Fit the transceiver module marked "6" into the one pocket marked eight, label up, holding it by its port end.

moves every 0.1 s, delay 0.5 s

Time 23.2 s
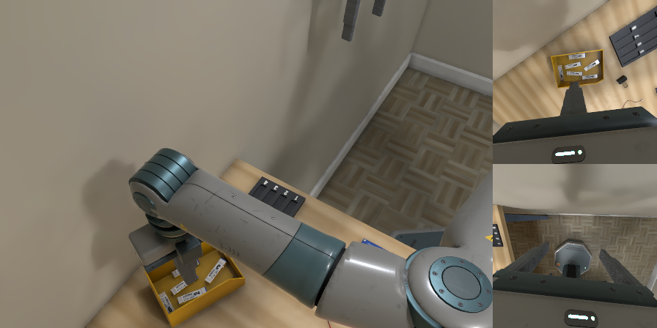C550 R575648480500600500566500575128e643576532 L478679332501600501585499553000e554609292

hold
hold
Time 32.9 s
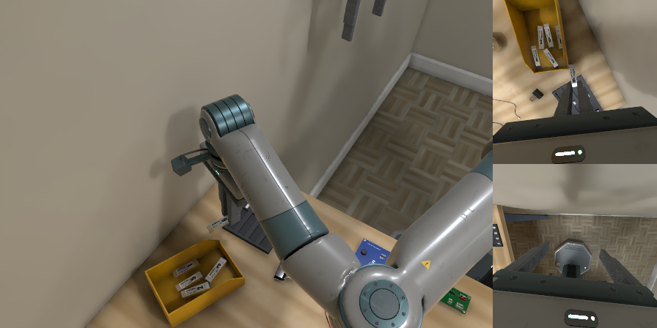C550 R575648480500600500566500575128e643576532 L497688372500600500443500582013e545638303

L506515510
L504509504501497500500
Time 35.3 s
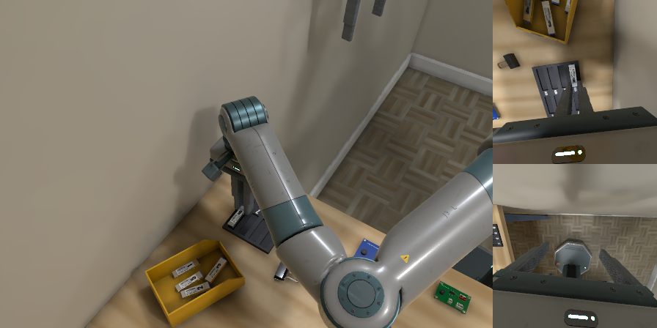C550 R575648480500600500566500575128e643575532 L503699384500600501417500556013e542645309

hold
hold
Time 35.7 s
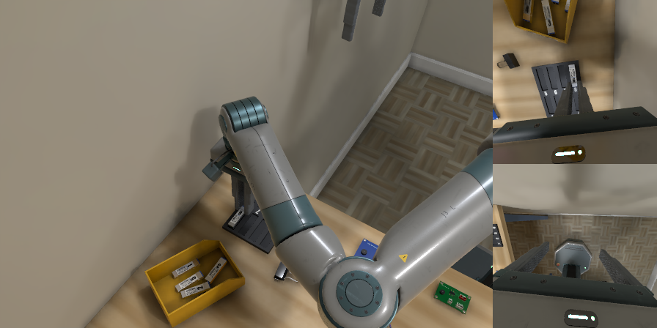C550 R575648480500600500566500575128e643575532 L503700384500600500417500556013e542646310

hold
L501498500500500500510
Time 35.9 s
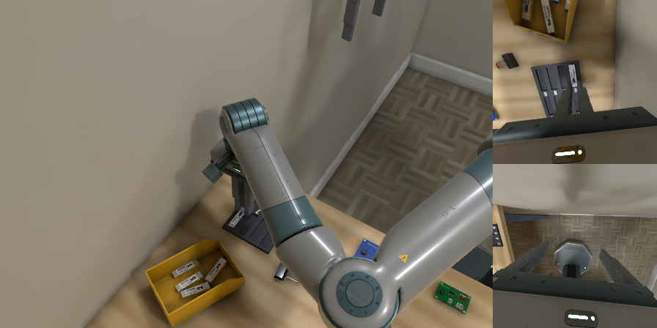C550 R575648480500600500566500575128e643575532 L503701384500600500417500556013e542646309

L501498500500500500505
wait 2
L502497500
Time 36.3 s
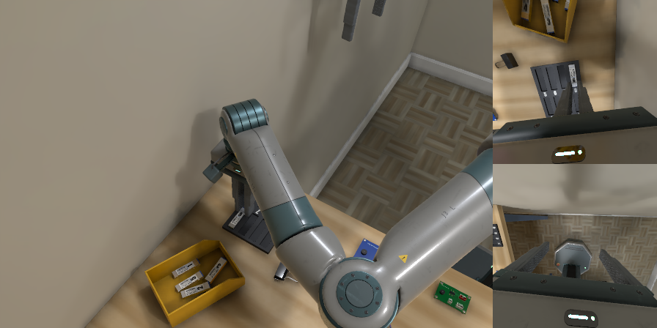C550 R575648480500600500566500575128e643575532 L503701384500600500417500556013e542646309

L502490499
L504481498500500500512
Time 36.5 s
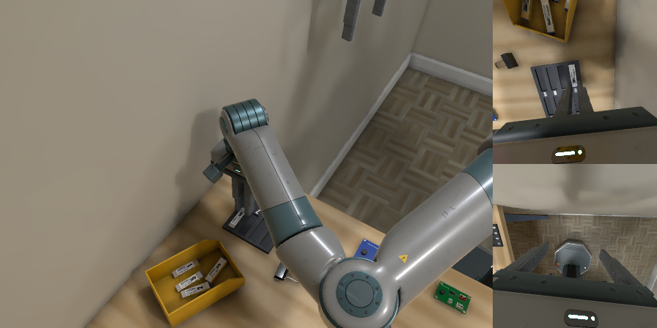C550 R575648480500600500566500575128e643575532 L503701384500600500417500556015e542646309

L508465495
L514453492500500500509
L517449490e500472491
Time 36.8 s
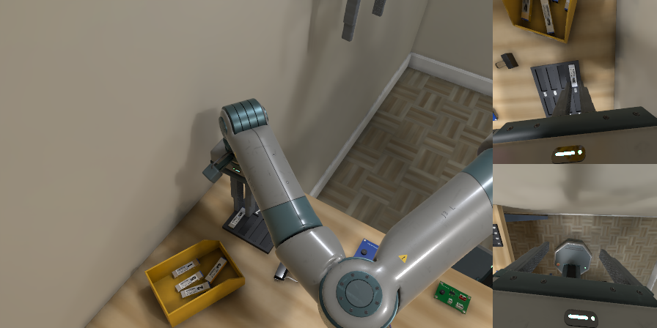C550 R575648480500600500566500575128e643575532 L503701384500600500417500556018e542646310

L517453490e501472490
L513465492
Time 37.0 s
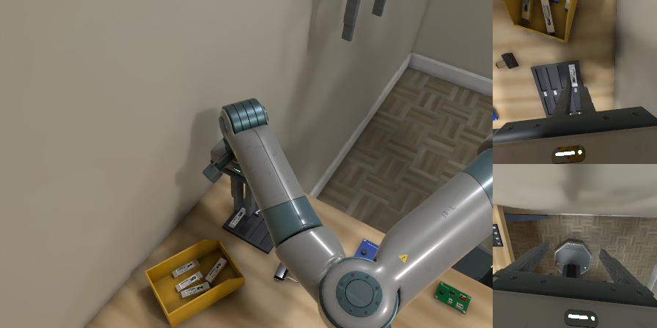C550 R575648480500600500566500575128e643575532 L503701384500600500417500556018e542646310

L509477495
hold
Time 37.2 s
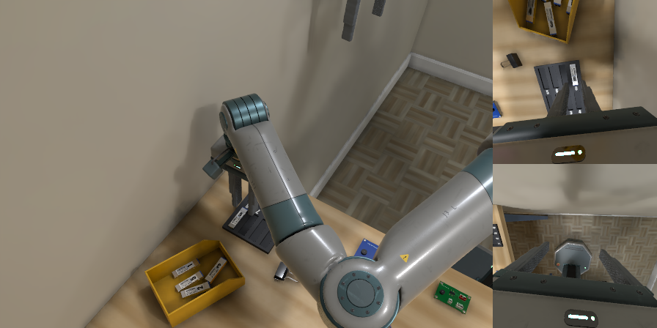C550 R575648480500600500566500575128e643575532 L504696384500600500417500556030e542644309

L503494499500500500503
hold
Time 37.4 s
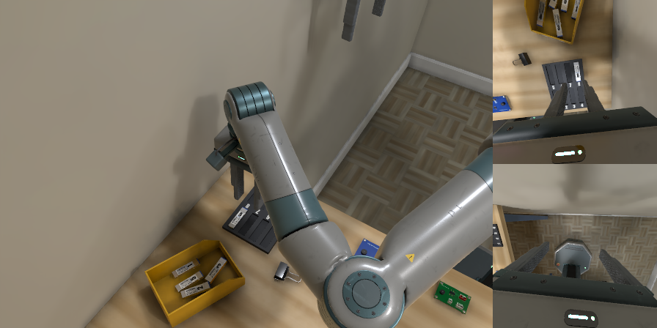C550 R575648480500600500566500575128e643575532 L506688382500600500417500556038e542640307

hold
hold
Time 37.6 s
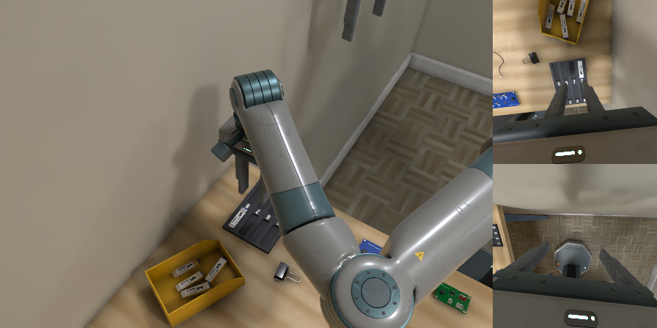C550 R576648480500600500566500575128e643576532 L508681380500600500417500556038e542635305

hold
hold
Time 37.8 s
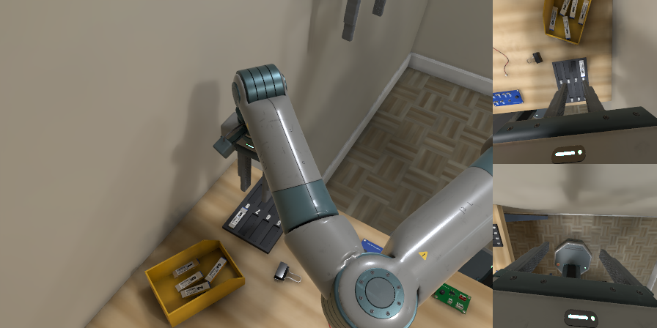C550 R575648480500600500566500575128e643576532 L509679380500600500417500556038e542634305

hold
hold
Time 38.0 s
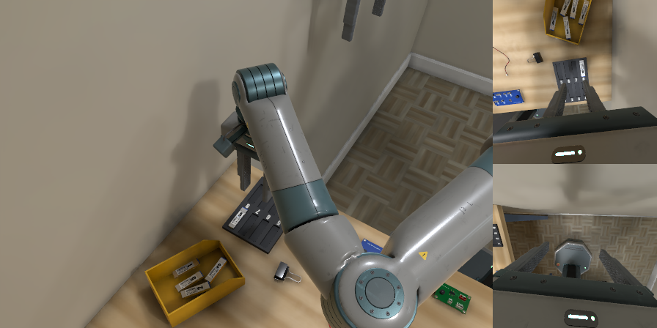C550 R575648480500600500566500575128e643576532 L509679380500600500417500556041e542634305

hold
hold
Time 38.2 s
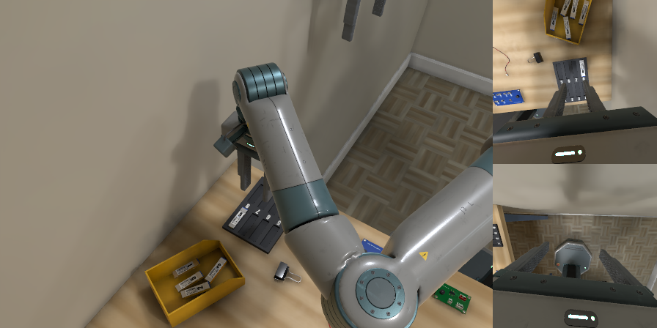C550 R575648480500600500566500575128e643576532 L509679380500600500417500556041e542634305

hold
hold
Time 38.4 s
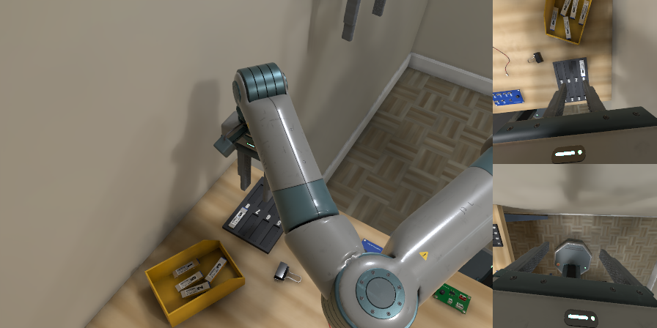C550 R575648480500600500566500575128e643576532 L509679380500600500417500556041e542634305

hold
hold
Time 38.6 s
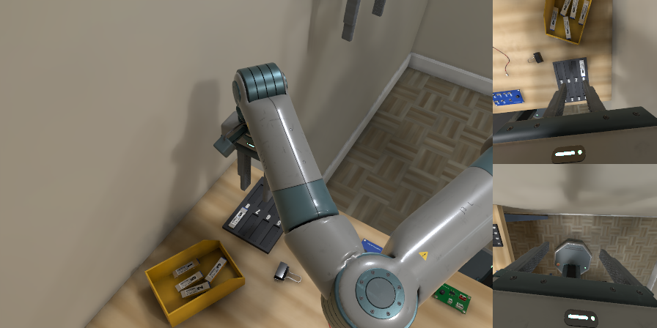C550 R575648480500600500566500575128e643576532 L509679380500600500417500556041e542634305

hold
hold
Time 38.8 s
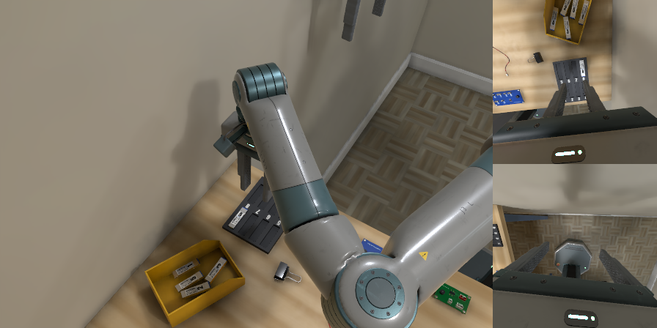C550 R575648480500600500566500575128e643576532 L509679380500600500417500556041e542634305

done
